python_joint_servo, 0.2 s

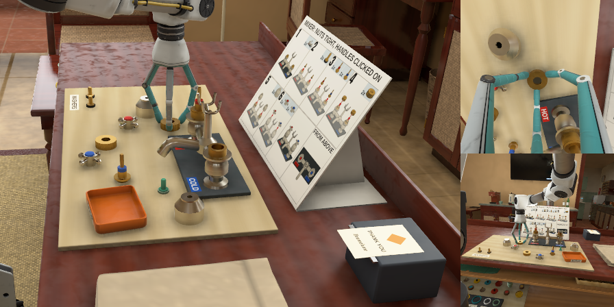R joints 63 20 -77 53 -113 77 -101, 628 -89 26, 1 0 -100, 69 -72 0, 41, tips 0 -27 199, 25 13 199, -23 12 199. Torso joints 435. Base. Camera 298 -1375 626, 31 83 -45, 94 -33 6
arm.servo_j([1.095, 0.346, -1.342, 0.925, -1.976, 1.338, -1.759])
arm.gripper.move(0.041)
arm.move_thumb(0.000, -0.027, 0.199)
arm.move_index(0.025, 0.013, 0.199)
arm.move_middle(-0.023, 0.012, 0.199)
torso.move(0.435)
base.move(0.000, 0.000, 0.000)

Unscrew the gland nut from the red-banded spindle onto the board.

arm.servo_j([1.091, 0.343, -1.344, 0.917, -1.978, 1.334, -1.765])
arm.gripper.move(0.043)
arm.move_thumb(0.000, -0.028, 0.199)
arm.move_index(0.026, 0.013, 0.200)
arm.move_middle(-0.024, 0.013, 0.199)
